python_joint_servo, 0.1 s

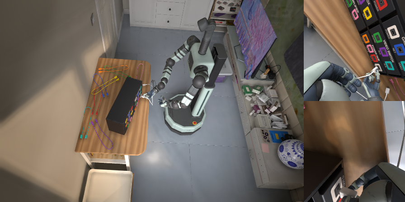R joints 41 -3 99 72 -17 53 53, 553 159 44, 93 35 6, 4 7 -100, 1, tips 12 30 104, 13 49 105, 6 38 53, -8 36 47. L joints 154 38 -41 120 -43 -22 51, 416 306 219, 27 -95 -19, -43 -29 86, 24, tips 12 -21 104, 18 -58 106, 3 -57 105, -10 -58 102. Torso joints 715. Base. Camera 634 1270 1658, -8 -54 -83, -100 7 5
right.servo_j([0.714, -0.056, 1.727, 1.261, -0.296, 0.928, 0.933])
right.gripper.move(0.001)
right.move_thumb(0.012, 0.030, 0.104)
right.move_index(0.013, 0.049, 0.105)
right.move_middle(0.006, 0.038, 0.053)
right.move_ring(-0.008, 0.036, 0.047)
left.servo_j([2.694, 0.656, -0.713, 2.100, -0.751, -0.383, 0.896])
left.gripper.move(0.024)
left.move_thumb(0.012, -0.021, 0.104)
left.move_index(0.018, -0.058, 0.106)
left.move_middle(0.003, -0.057, 0.105)
left.move_ring(-0.010, -0.058, 0.102)
torso.move(0.715)
base.move(0.000, 0.000, 0.000)

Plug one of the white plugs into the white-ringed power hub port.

right.servo_j([0.710, -0.046, 1.712, 1.258, -0.330, 0.879, 0.948])
right.gripper.move(0.000)
right.move_thumb(0.014, 0.041, 0.100)
right.move_index(0.015, 0.037, 0.100)
right.move_middle(0.006, 0.038, 0.054)
right.move_ring(-0.008, 0.037, 0.046)
left.move_thumb(0.013, -0.021, 0.104)
left.move_middle(0.004, -0.057, 0.105)
